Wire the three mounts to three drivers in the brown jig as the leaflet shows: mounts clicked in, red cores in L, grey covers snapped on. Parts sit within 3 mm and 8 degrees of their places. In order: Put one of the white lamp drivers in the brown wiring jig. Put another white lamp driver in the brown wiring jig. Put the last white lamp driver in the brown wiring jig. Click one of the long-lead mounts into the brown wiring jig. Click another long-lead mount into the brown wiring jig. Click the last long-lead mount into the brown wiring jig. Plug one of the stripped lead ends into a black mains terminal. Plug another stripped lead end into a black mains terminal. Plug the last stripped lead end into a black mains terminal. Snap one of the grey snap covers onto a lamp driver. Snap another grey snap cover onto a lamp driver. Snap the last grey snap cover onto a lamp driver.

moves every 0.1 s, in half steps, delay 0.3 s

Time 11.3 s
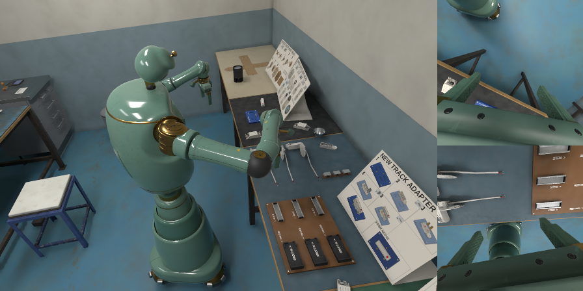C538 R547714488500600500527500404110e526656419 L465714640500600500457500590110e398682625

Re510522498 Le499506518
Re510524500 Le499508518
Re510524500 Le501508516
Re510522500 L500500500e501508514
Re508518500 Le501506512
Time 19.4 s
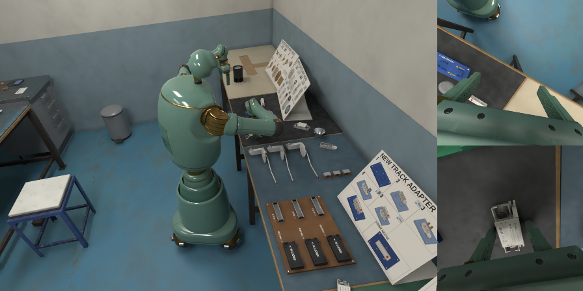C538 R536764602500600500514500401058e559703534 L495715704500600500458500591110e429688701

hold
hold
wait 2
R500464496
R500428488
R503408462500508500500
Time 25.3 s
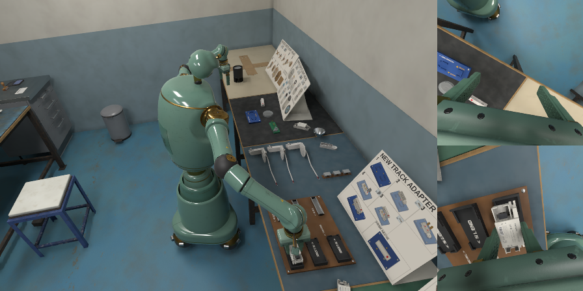C538 R557755396509600500401509489039e498673436 L495715704500600500458500591110e429688701

R500502496
R498504498
R496504500500500502500
R492502500500500504500
R496506500498500510500
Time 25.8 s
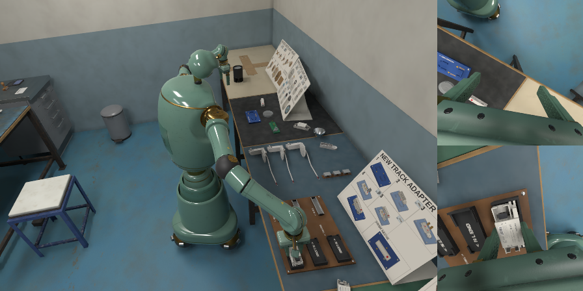C538 R557756395509600500401509489039e499674437 L495715704500600500458500591110e429688701

R500508502498500516500
R502506502
R500502500500500504500
hold
hold
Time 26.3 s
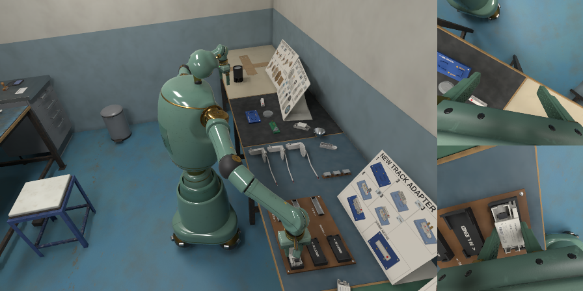C538 R556758395501600499401501489039e504675437 L495715704500600500458500591110e429688701

R500500500500500500517
hold
hold
hold
R500494500500500500520
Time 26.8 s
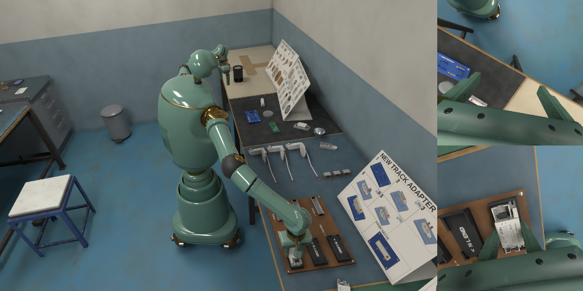C538 R556758395500600499401500489041e505675437 L495715704500600500458500591110e429688701

R500466502
R502432510500498500500e472476495
R507412536498488500500e456468495
R516410567496478500500
R525432595496470500500
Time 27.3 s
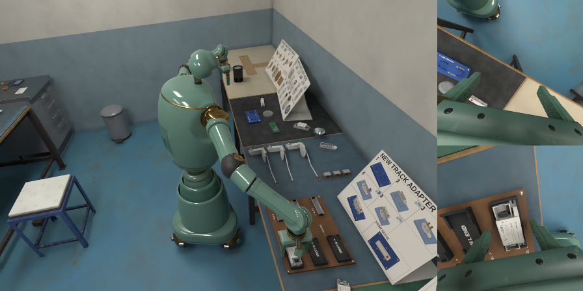C538 R557755396500600499401500489076e504673437 L495715703500600500458500591110e429688701

R530462617496466500500
R534484625496464498500
R534494627496462498500e506498500
R534498629496460498500e518506501
R534500629496460498500e528508501
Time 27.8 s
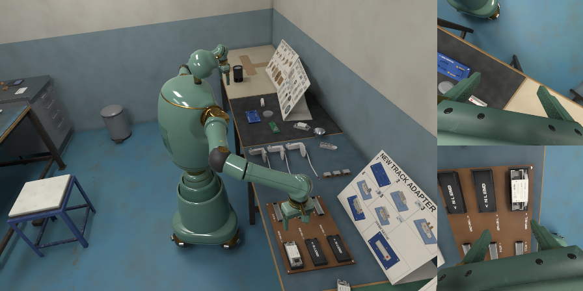C538 R562736416501600495405499467076e494664437 L495715704500600500458500591110e429688701

R534500629498458496500
R534500627498456496500
R532500627496456496500
R534500627496456494500
R536500627498454494500
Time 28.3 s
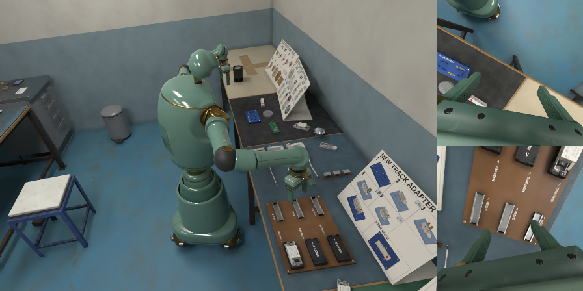C538 R572735451506599491424499434076e500665437 L495715704500600500458500591110e429688701

R534500627498454494500
R534500627498454494500
R536498629500452494500
R536498629500452492500
R534498629500454492500e584538567
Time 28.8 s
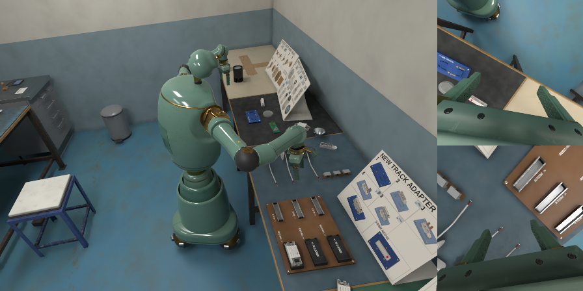C538 R581736487515599492459499409076e520672443 L495715704500600500458500591110e429688701

R534498629500454492500
R534498629500454492500
R532498629502454492500
R532498629502454492500
R532500629504456494500
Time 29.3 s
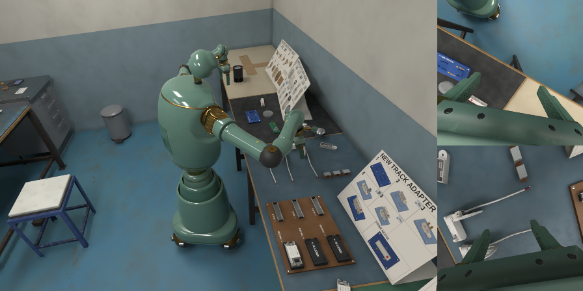C538 R591736523523597500504499400076e544684460 L495715704500600500458500591110e429688701

R534498629504458494500
R532500629504458492500
R532498629504458492500
R532498627506460494500
R534500629506462494500
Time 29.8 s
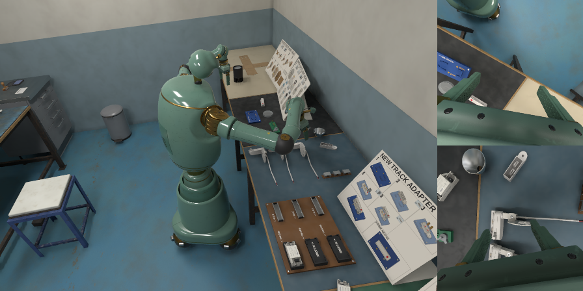C538 R600736560525596512545500411076e560689486 L495715704500600500458500591110e429688701

R532508627506464496500
R530514623506466496500
R525534603506472494500
R520552577504478496500
R515558546504486498500
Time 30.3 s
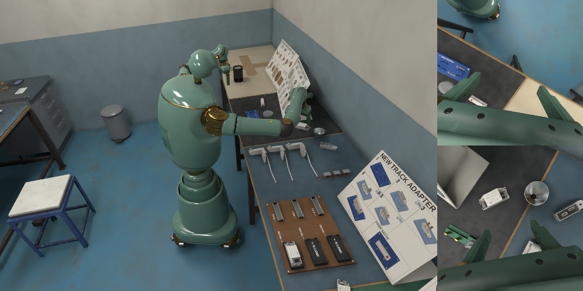C538 R609737596522594525576500434076e565690517 L495715704500600500458500591110e429688701

R509552522502494496500
R506538506
R504522500
R502508498502500500500
hold
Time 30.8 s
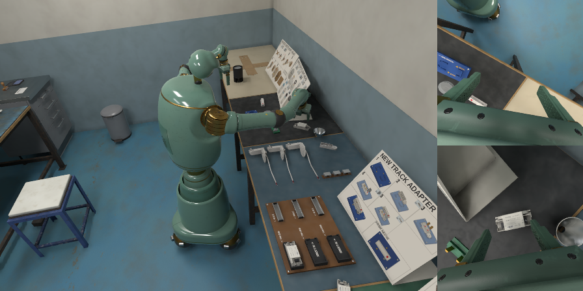C538 R613749615518593531587500450076e560694540 L495715704500600500458500591110e429688701

hold
hold
R506520500500502498490
R510538502
R508540502
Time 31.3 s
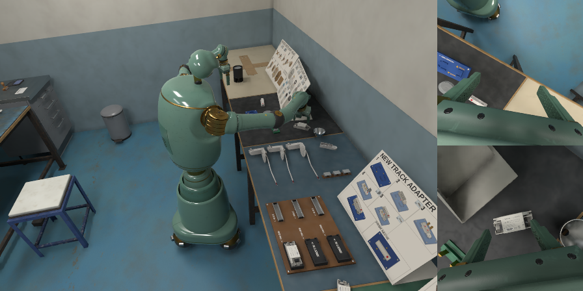C538 R614752615518593532587500450076e559695541 L495715704500600500458500591110e429688701

R504532500
R500522500
R500512500
hold
hold
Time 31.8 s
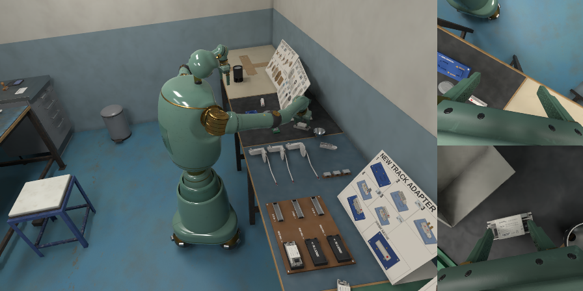C538 R615760616519593532586500449066e557698545 L495715704500600500458500591110e429688701

R500500498500500500460
R500500498500500500460
R500500498500500498460
hold
hold
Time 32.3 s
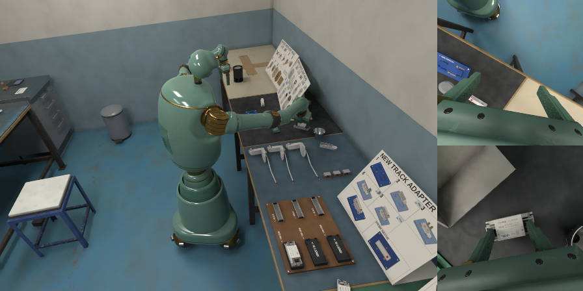C538 R615762616519593532586500449051e556698546 L495715704500600500458500591110e429688701

hold
R498468494
R496432488500504500500
R493412470500530502500
R490410452500556502500
R488416444500570502500
